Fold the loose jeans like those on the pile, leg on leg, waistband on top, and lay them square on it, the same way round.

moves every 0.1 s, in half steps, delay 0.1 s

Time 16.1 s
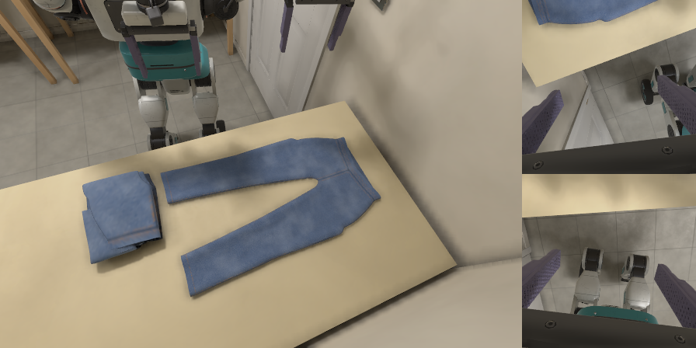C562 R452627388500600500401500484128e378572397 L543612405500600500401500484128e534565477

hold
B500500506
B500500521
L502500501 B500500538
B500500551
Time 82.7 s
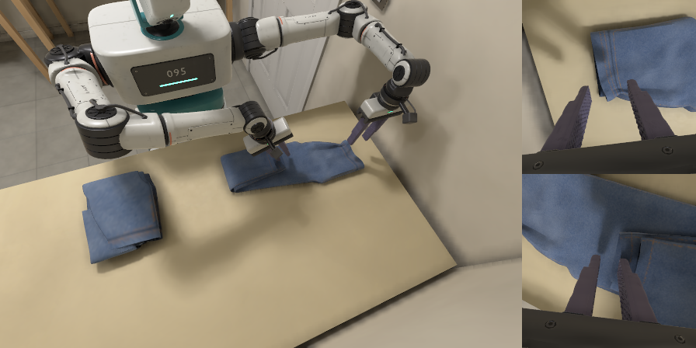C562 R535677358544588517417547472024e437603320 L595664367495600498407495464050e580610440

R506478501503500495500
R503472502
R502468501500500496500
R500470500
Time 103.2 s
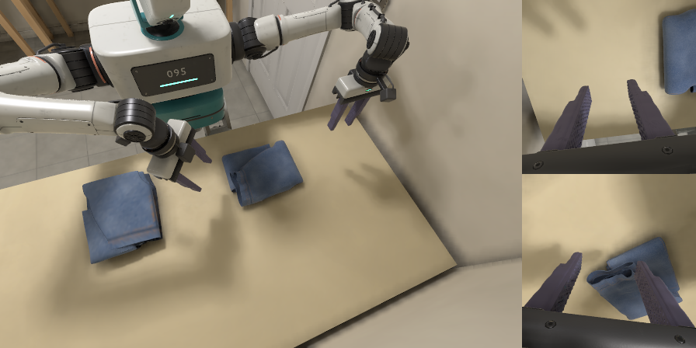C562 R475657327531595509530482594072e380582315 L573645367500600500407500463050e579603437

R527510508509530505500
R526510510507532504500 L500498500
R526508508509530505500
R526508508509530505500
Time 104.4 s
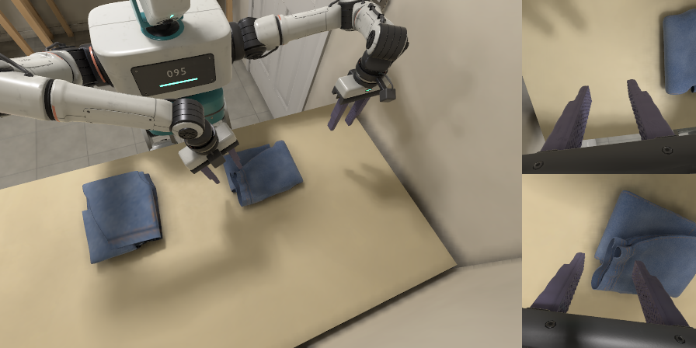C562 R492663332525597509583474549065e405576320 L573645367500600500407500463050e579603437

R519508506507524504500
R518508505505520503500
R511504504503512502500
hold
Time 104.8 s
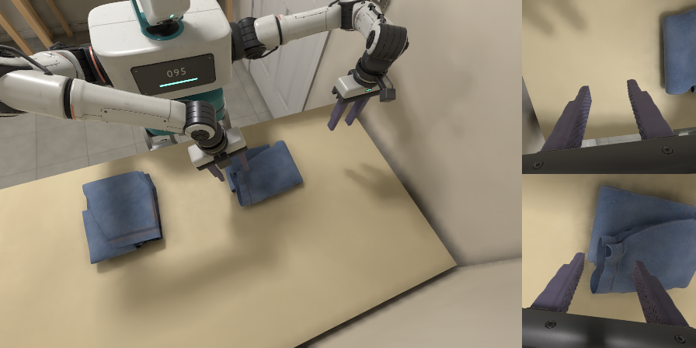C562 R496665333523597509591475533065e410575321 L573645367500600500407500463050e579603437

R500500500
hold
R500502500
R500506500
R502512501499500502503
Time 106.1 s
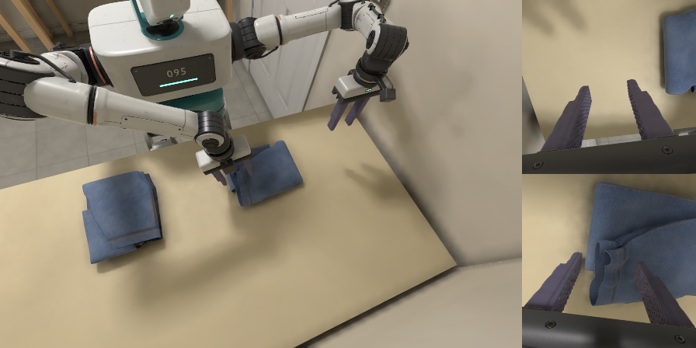C562 R498675334520598508592478533072e416578322 L573645367500600500407500463050e579603437

R502524501
R502524501
R500520500
R500516500
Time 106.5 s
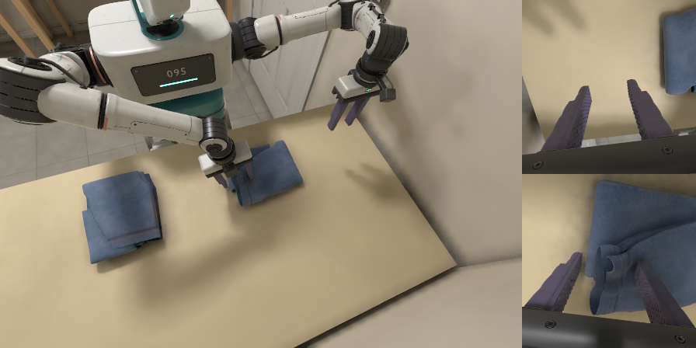C562 R498680334520598508592479533072e418580321 L573645367500600500407500463050e579603437

R500514500
R500512500
hold
R500502500
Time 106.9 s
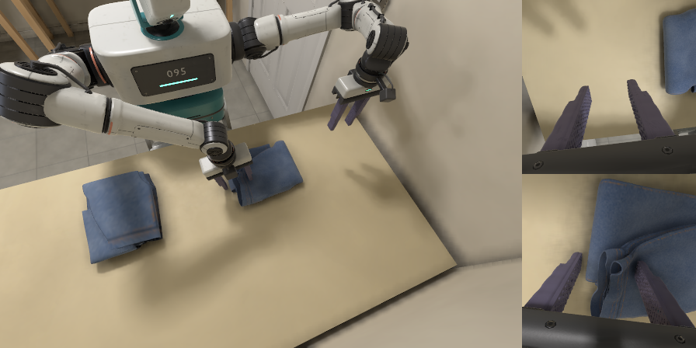C562 R498682334520598508592478533072e419581321 L573645367500600500407500463050e579603437

hold
hold
R500502500498500503500
R500504500497500505500
hold
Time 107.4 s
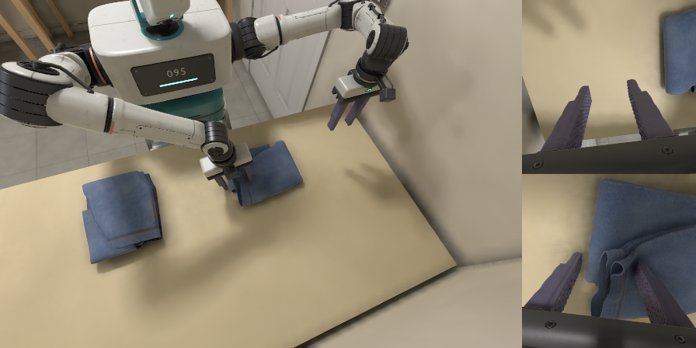C562 R499683334518598507592480533072e420581322 L573645367500600500407500463050e579603437

hold
R498502499499500502496
hold
R500502500500500500492
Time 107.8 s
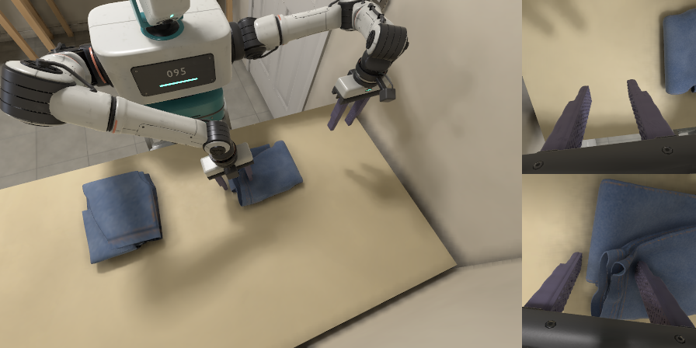C562 R498683334518598506592481533073e421581322 L573645367500600500407500463050e579603437

R502502501
R503502502501500498487
R503502502
R503502502501500498496
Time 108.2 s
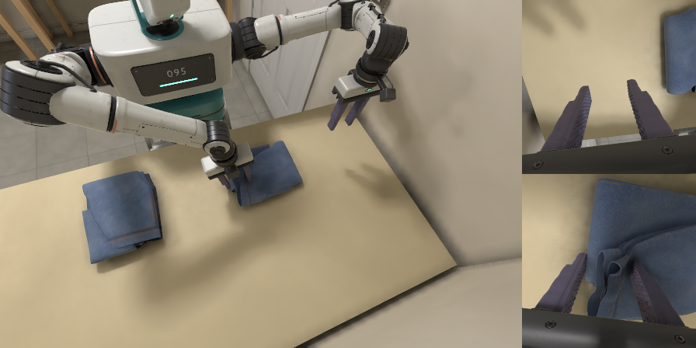C562 R499683335519598507592480533060e421581322 L573645367500600500407500463050e579603437

R503502502501500498500
R503504502501500498495
R505502503502500497500
R503502502502500497495
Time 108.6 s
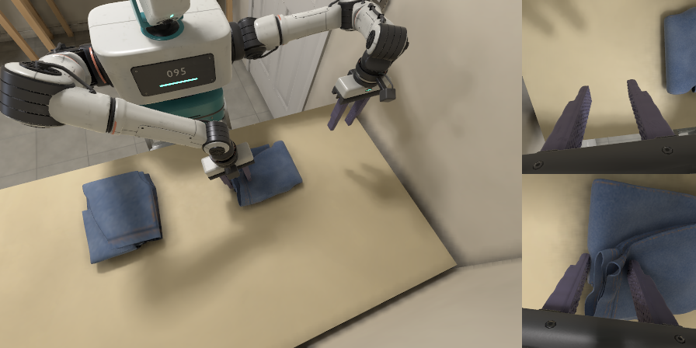C562 R500683335521597508592477533051e420581321 L573645367500600500407500463050e579603437

R505502503502500497500
R506504501502500497495
R506502501502498497500
R505502503502498497495
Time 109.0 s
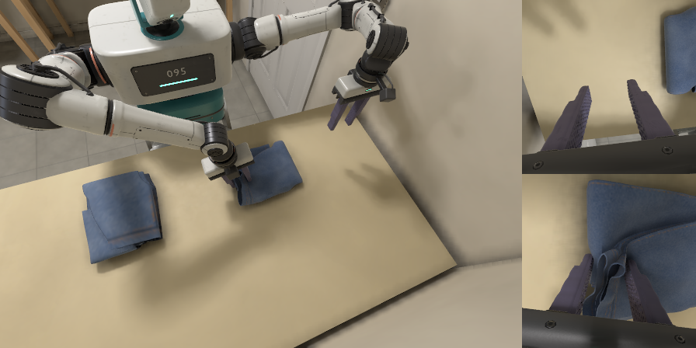C562 R501683335524597509591474533043e419582320 L573645367500600500407500463050e579603437

R505502503503500495500
R505504503502500492495
R505504503503500490500
R505502503506500490494
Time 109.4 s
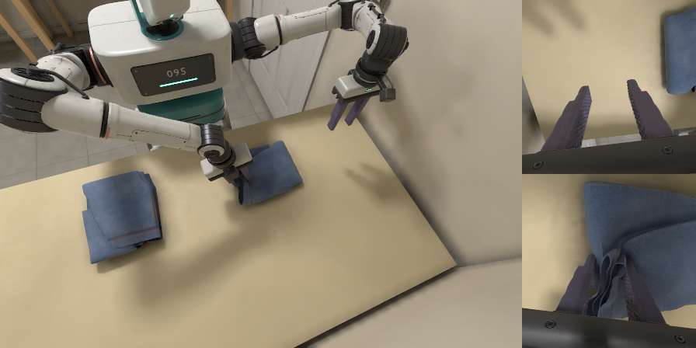C562 R502682336529595511589469533035e417583319 L573645367500600500407500463050e579603437

R505502503506500490500
R505502503504500489494
R507502504506500485500
R507504504507500483493
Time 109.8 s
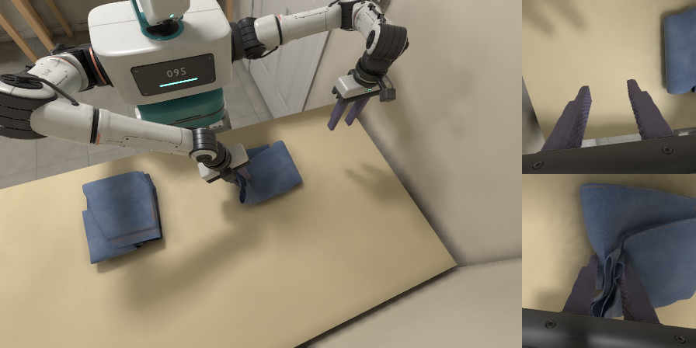C562 R503682336538591515586459531027e412585316 L573645367500600500407500463050e579603437

R505502503508500482500
R505502503508500482490
R505502503505500487490
R503504502503500495490
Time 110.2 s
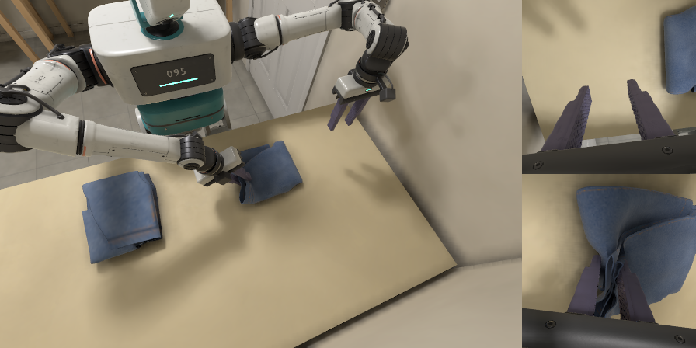C562 R504682336549585519580447529022e406588313 L573645367500600500407500463050e579603437

R502504501501500498490
R502502501500500500490
hold
hold
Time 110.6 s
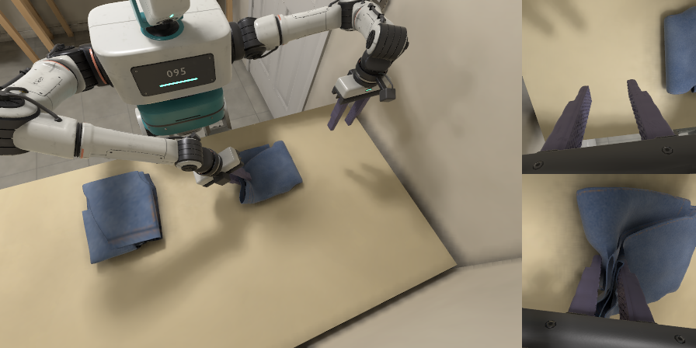C562 R504682336550585519580447529020e406588312 L573645367500600500407500463050e579603437

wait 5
R503498502
R505490503501502503500
R507484504499502506500
R509480505497500505500
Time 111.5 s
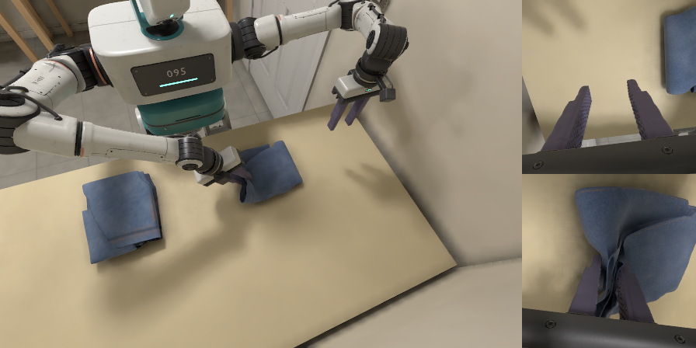C562 R505680337548585519581448529020e407587314 L573645367500600500407500463050e579603437

R510478503497500505500
R510476503499500506500
R510472503499500506500
R509470505497500505500
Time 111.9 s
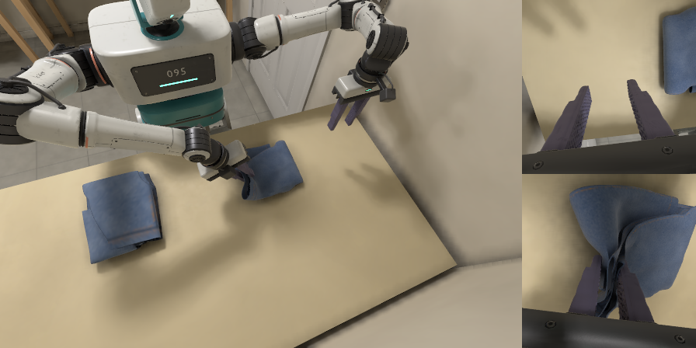C562 R507675337544588518583453530020e410584316 L573645367500600500407500463050e579603437

R510468503497500505500
R508466502498502508500
R508464502498502508500
R507464504498500508500
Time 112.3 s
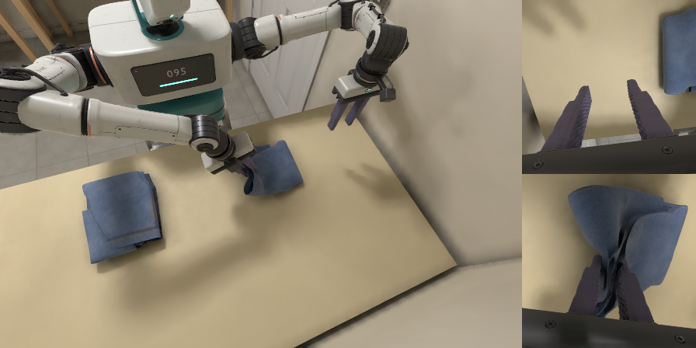C562 R509668338539591515585458530020e413580319 L573645367500600500407500463050e579603437

R505460503496500507500
R505458503497500510500
R505456503497500510500
R505456503497500510500
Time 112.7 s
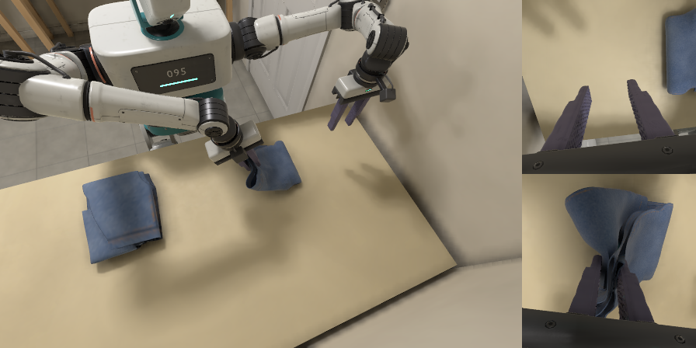C562 R510659339533593513588464532020e416576323 L573645367500600500407500463050e579603437

R503456502496500507500
R502456501498500508500
R501458503498500508500
R501460503497500510500
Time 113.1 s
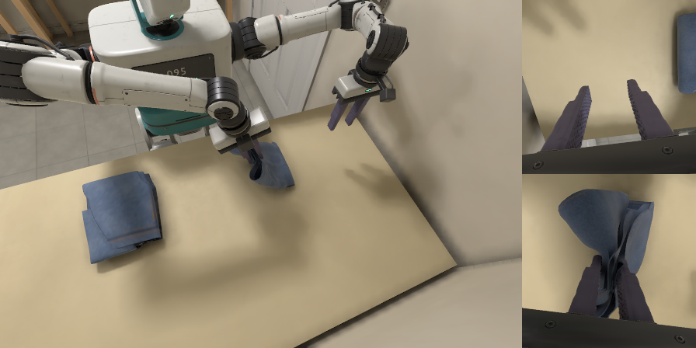C562 R511650339527596511590471533020e419573327 L573645367500600500407500463050e579603437

R499462502497500510500
R497464501496502507500
R496466500497502505500
R494466499498500508500
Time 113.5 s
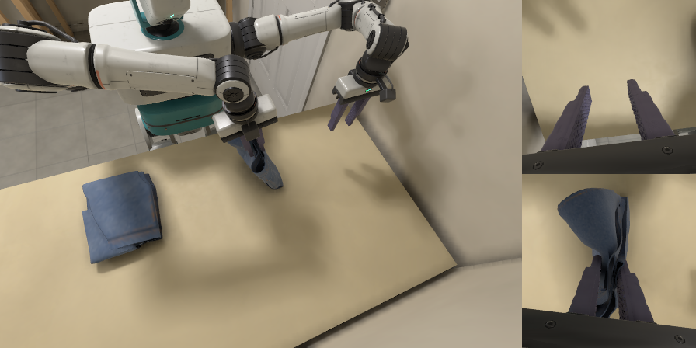C562 R510642340521597508592477533020e421571331 L573645367500600500407500463050e579603437

R492468498498500508491
R491472500497500505491
R492474498497500505491
R492476498499500506500
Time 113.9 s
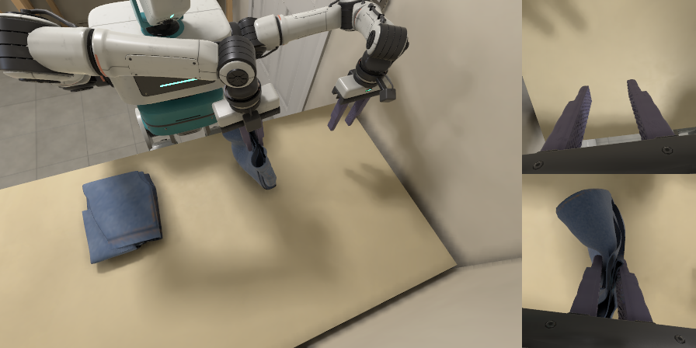C562 R509635339517598506592482534018e422569333 L573645367500600500407500463050e579603437

R492480498
R492482498498500503500
hold
hold
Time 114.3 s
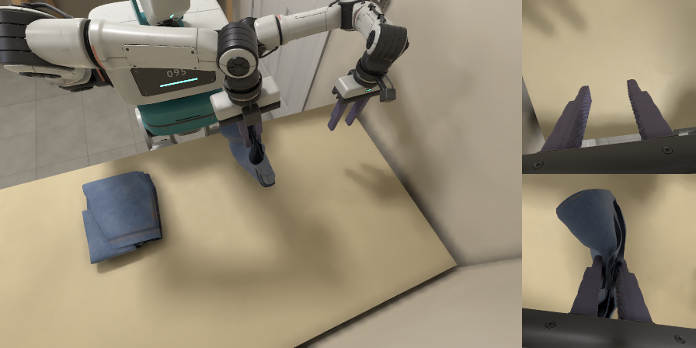C562 R507632339514599505593485534018e423568334 L573645367500600500407500463050e579603437

hold
hold
hold
hold
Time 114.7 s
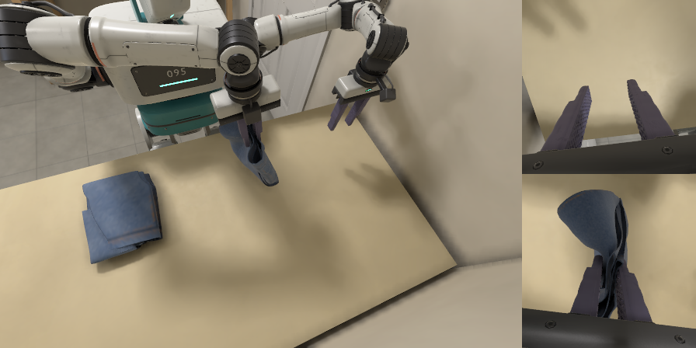C562 R507631339513599505593486534018e423568335 L573645367500600500407500463050e579603437

hold
hold
hold
hold
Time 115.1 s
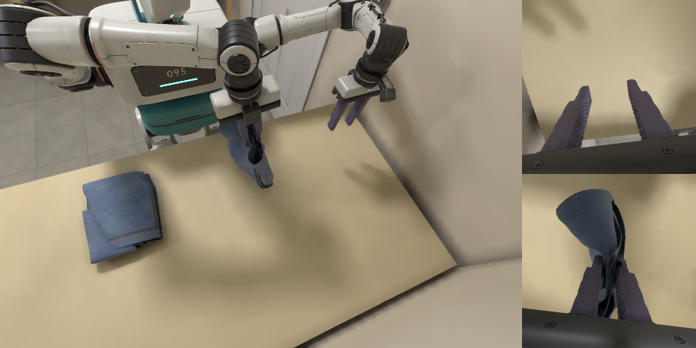C562 R507632339513599505593486534018e423568335 L573645367500600500407500463050e579603437

hold
hold
hold
hold
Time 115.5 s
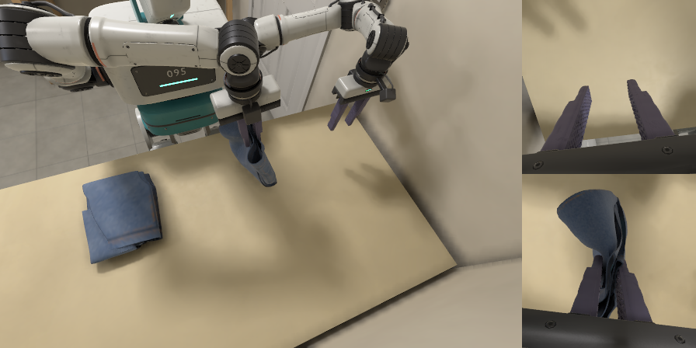C562 R507632339513599505593486534018e423568335 L573645367500600500407500463050e579603437

hold
hold
hold
hold
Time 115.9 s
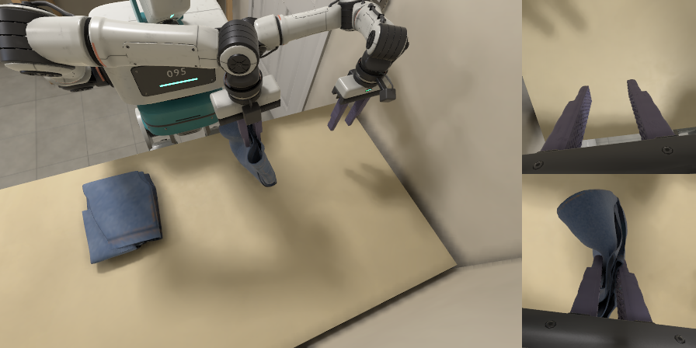C562 R507632339513599505593486534018e423568335 L573645367500600500407500463050e579603437

hold
hold
hold
hold
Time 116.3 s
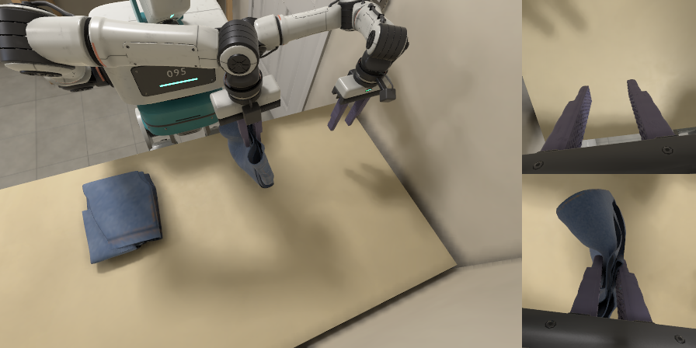C562 R507632339513599505593486534018e423568335 L573645367500600500407500463050e579603437

hold
hold
hold
hold
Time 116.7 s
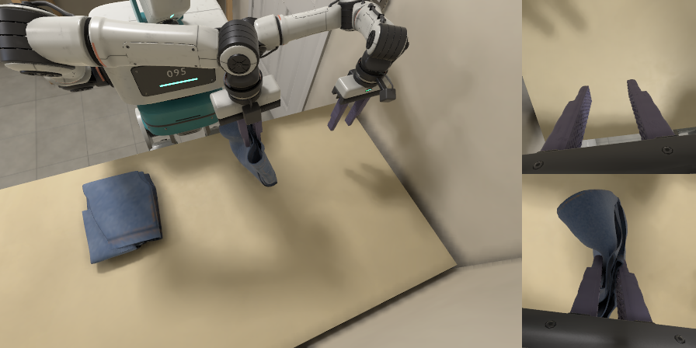C562 R507632339513599505593486534018e423568335 L573645367500600500407500463050e579603437

hold
hold
hold
hold
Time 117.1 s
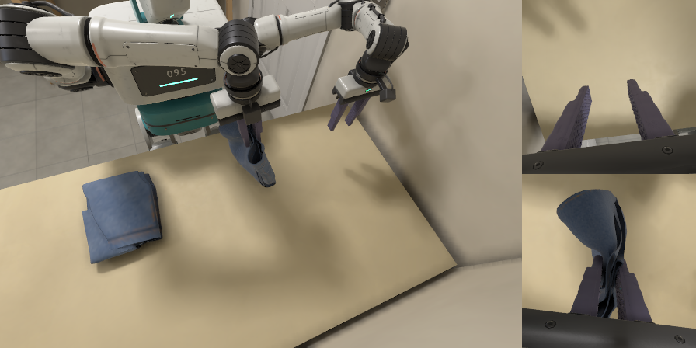C562 R507632339513599505593486534018e423568335 L573645367500600500407500463050e579603437

hold
hold
hold
hold
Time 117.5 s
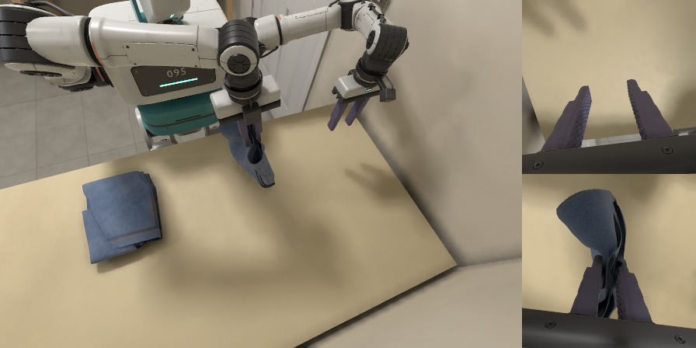C562 R507632339513599505593486534018e423568335 L573645367500600500407500463050e579603437

hold
hold
hold
hold
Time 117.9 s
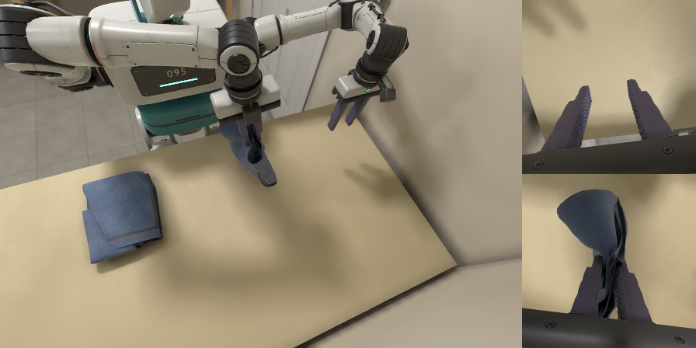C562 R507632339513599505593486534018e423568335 L573645367500600500407500463050e579603437

hold
hold
hold
hold
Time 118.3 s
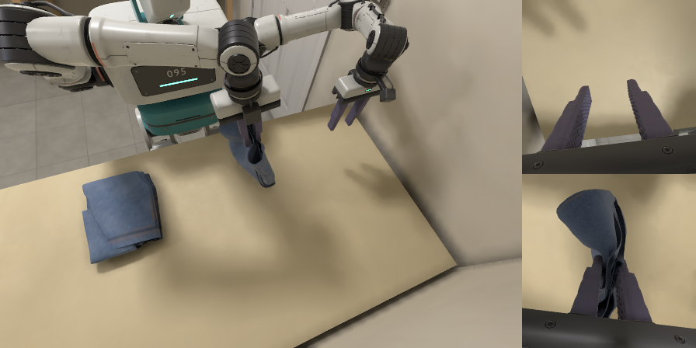C562 R507632339513599505593486534018e423568335 L573645367500600500407500463050e579603437

hold
hold
hold
hold
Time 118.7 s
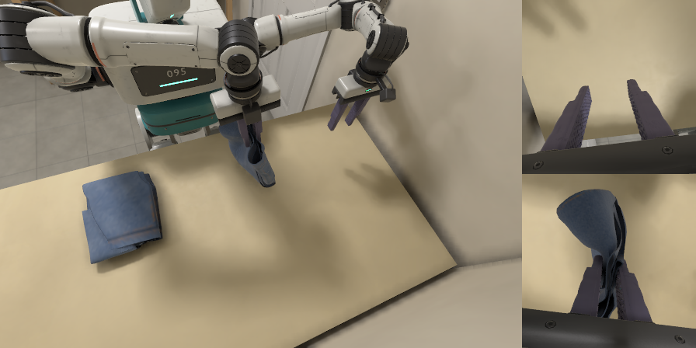C562 R507632339513599505593486534018e423568335 L573645367500600500407500463050e579603437

R497496501
R496494500500498500500
R495492497500494500500
R493490496499492502500
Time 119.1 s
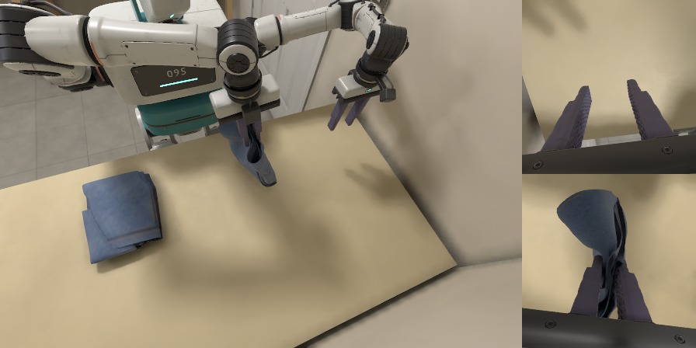C562 R506631339513599505592486535018e422568334 L573645367500600500407500463050e579603437

R490488497499492502500
R488486498500492500500
R486486497500490500500
R484486496499488502500
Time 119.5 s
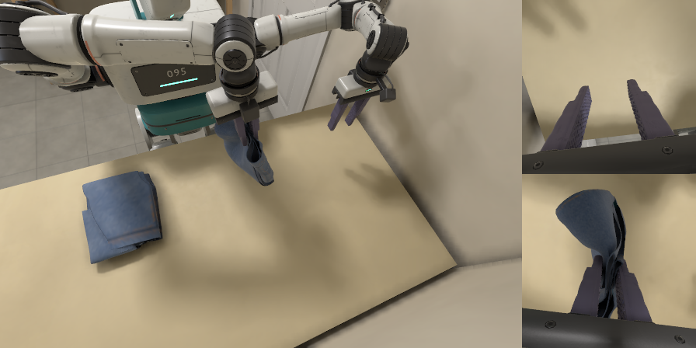C562 R504628338513599505590486541018e420567334 L573645367500600500407500463050e579603437

R482484495499486502500
R481482494500484500500e483494497
R474482492500484500500
R472482493499484502500
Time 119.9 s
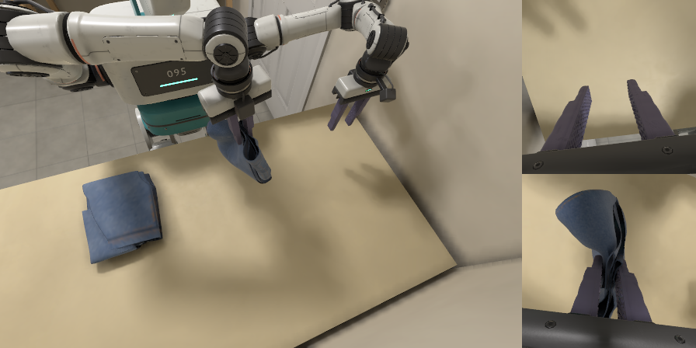C562 R500625337512599506585487551017e417566333 L573645367500600500407500463050e579603437

R470484492499482502500
R465486492499480502500
R462488490500480500500
R458490490500478500500
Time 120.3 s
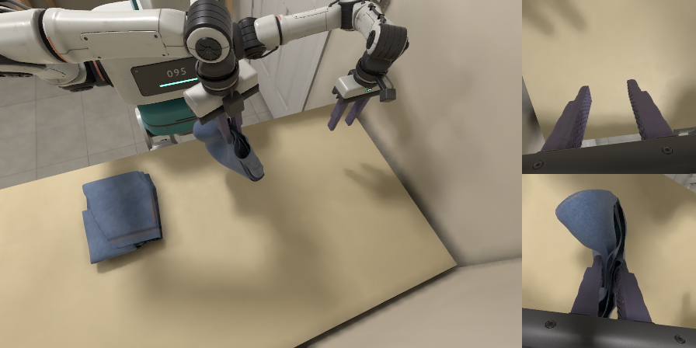C562 R493622335510599507577488563017e411566330 L573645367500600500407500463050e579603437

R451492489499478502500
R445492487499476502500
R435492489499476502500
R429494488499476502500
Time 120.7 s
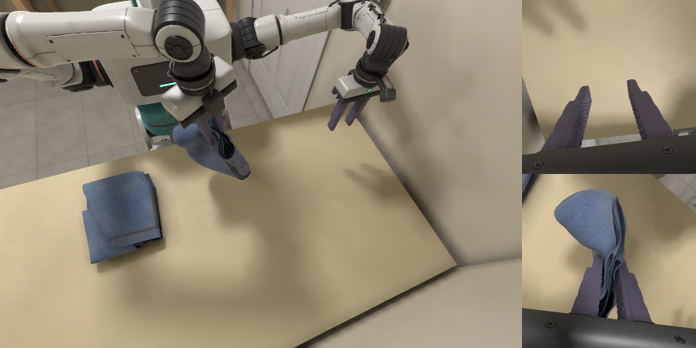C562 R482621332508599508565489575017e400567326 L573645367500600500407500463050e579603437

R423494486499476502500e431506489
R416494487499476502500e425510490
R413494488499474502500e424516492
R413496488499474502500e426520493
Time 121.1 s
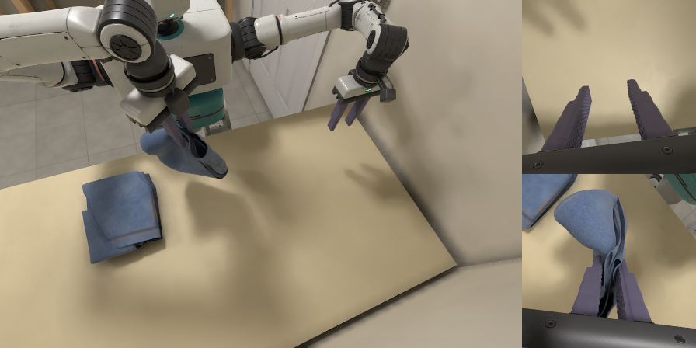C562 R464620329507599507550490586017e384570324 L573645367500600500407500463050e579603437

R415496489501474503500e429522497
R416496490501474503500e434522499
R422496493499474502500
R430496495499476502500
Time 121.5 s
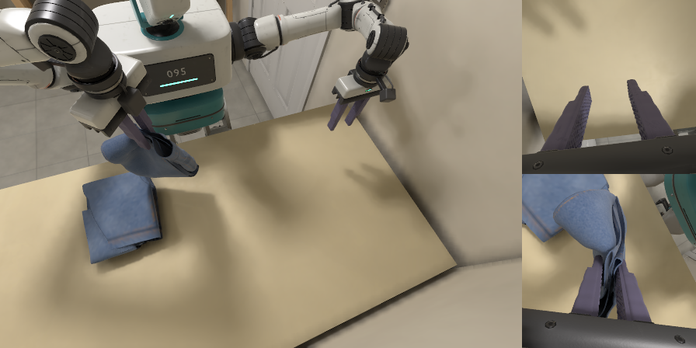C562 R448619327505600508535491593017e372573324 L573645367500600500407500463050e579603437

R437498497499476502500
R444500498499476502500
R448500498499476502500
R453500499499476502500
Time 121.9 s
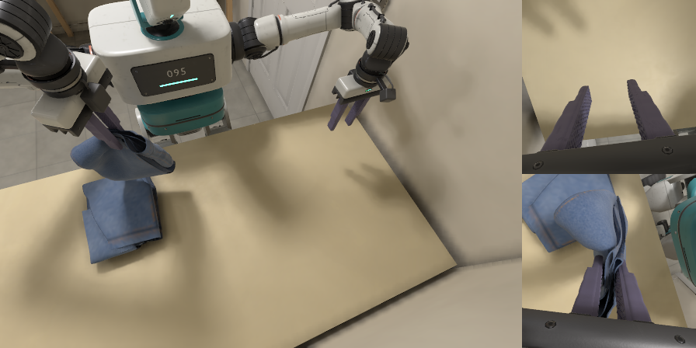C562 R432619326503600507515492599017e359580324 L573645367500600500407500463050e579603437

R457502499499476502500
R459502500499478502500
R462502502499480502500e474512510
R465502501499480502500e472504517
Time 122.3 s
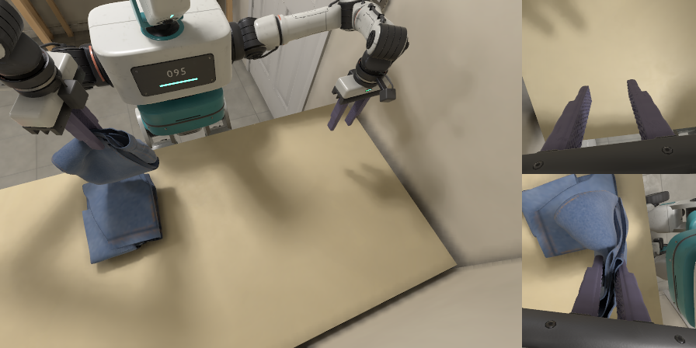C562 R422620326501600507498493600016e353584326 L573645367500600500407500463050e579603437

R467502502501480503500e474502518 L500500500
R471504502499482502500e476506514
R476504502499484502500
R477502503500484500500
